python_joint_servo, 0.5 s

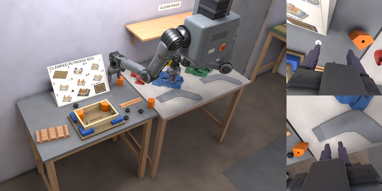R joints -10 13 -50 116 1 -100 63, 230 -18 167, 0 0 -100, -23 -97 0, 22. L joints 17 3 8 71 -5 -88 2, 525 316 112, 0 1 -100, 9 -100 0, 73. Torso joints 686. Base. Camera -944 1244 1420, 59 -49 -64, -59 -80 8
right.servo_j([-0.176, 0.226, -0.872, 2.028, 0.026, -1.739, 1.097])
right.gripper.move(0.022)
left.servo_j([0.296, 0.052, 0.140, 1.235, -0.090, -1.530, 0.031])
left.gripper.move(0.073)
torso.move(0.686)
base.move(0.000, 0.000, 0.000)

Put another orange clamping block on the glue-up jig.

left.servo_j([0.410, 0.035, 0.001, 1.065, -0.296, -1.472, -0.208])
